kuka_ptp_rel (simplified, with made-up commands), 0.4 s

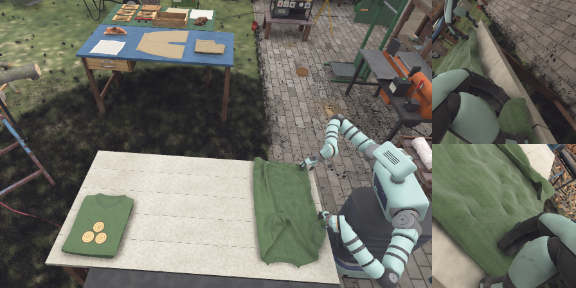R joints 94 83 -64 135 88 -93 106, 526 -201 16, 0 0 -100, 100 1 0, 40, tips 13 13 104, 18 65 105, 4 65 105. L joints 69 74 -33 117 130 -84 -5, 499 169 17, 1 0 -100, -10 100 0, 42, tips 13 -12 104, 18 -66 105, 3 -66 105. Torso joints 75. Base. Camera 1108 909 1372, 1 -69 -73, -100 -6 4

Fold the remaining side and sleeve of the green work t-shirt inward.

R: PTP_REL {A1 -0.36, A2 0.01, A3 -0.06, A4 0.01, A5 -0.47, A6 0.25, A7 -0.06}
R: GRIP(37.7)
R: SET_thumb({thumb_x 0.4, thumb_y 1.6, thumb_z 0.0})
R: SET_index({index_x 0.0, index_y -2.1, index_z 0.0})
R: SET_middle({middle_x 0.0, middle_y -1.3, middle_z 0.1})
L: PTP_REL {A1 -0.29, A2 -0.15, A3 -0.06, A4 0.00, A5 -0.36, A6 0.19, A7 -0.17}
L: GRIP(39.5)
L: SET_thumb({thumb_x -0.1, thumb_y -1.8, thumb_z 0.0})
L: SET_index({index_x 0.1, index_y 1.8, index_z 0.0})
L: SET_middle({middle_x 0.0, middle_y 2.1, middle_z 0.0})
